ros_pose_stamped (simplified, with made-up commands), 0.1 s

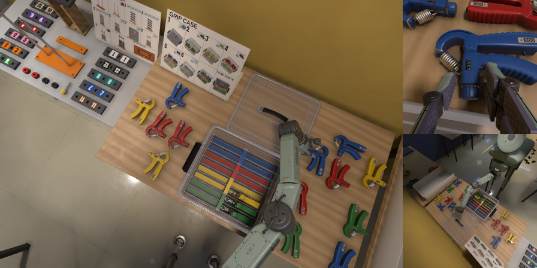R 942 -202 31, 10 -70 -71, -99 -16 2, 36. Base. Camera 534 179 1090, 22 12 -97, 47 -88 0
pose: {position: {x: 0.9424, y: -0.2018, z: 0.0312}, orientation: {x: 0.706, y: -0.596, z: 0.286, w: 0.254}}
gripper: {position: 0.0355}
base: {forward: 0.0000, left: 0.0000, turn_left: 0.000}

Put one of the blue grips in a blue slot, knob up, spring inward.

pose: {position: {x: 0.9424, y: -0.2018, z: 0.0313}, orientation: {x: 0.707, y: -0.596, z: 0.286, w: 0.253}}
gripper: {position: 0.0125}
base: {forward: 0.0003, left: -0.0002, turn_left: 0.000}
